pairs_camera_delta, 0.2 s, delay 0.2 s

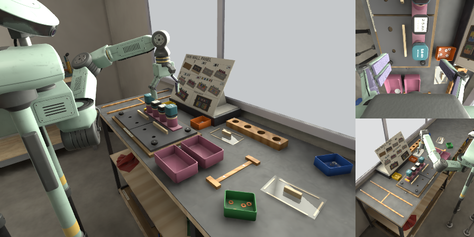R -54 -114 1000, 7 90 43, 84 -29 47, 112. Base. Camera 514, -7 -91 -42

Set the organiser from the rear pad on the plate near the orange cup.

position x=+58 y=+67 z=-80 rotation rx=-0.5 ry=+0.2 rz=-0.2 | base forward=+0 left=+0 turn_left=+0.0
